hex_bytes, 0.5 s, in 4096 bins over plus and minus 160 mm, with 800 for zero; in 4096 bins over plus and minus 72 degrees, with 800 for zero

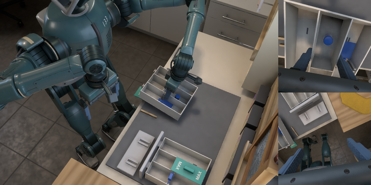R -115 765 512, 0 100 1, -68 1 -73, 110. L 145 1019 751, -13 99 8, -53 0 -85, 60. Base. Camera 1108, 0 81 59, 100 0 0

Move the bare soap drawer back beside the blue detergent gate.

800800800800800800000BB98BB77D7FA8D87D6873800800800
